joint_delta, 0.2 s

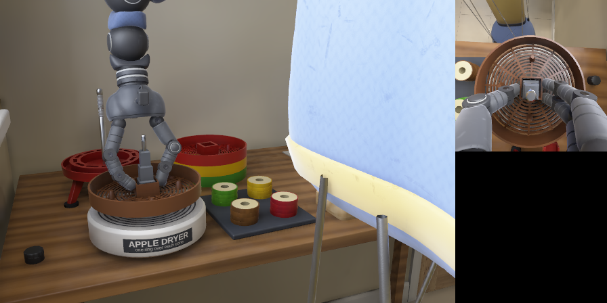R joints 96 3 -116 90 -63 26 95, 630 166 115, -34 4 -94, 13 99 -1, 38, tips 0 -31 176, 15 29 178, -15 30 178. Torso joints 769. Base. Camera -141 389 400, 85 -44 -28, -46 -89 0

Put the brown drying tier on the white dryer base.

R495496490496511496500485t500512497i500491497m500492498
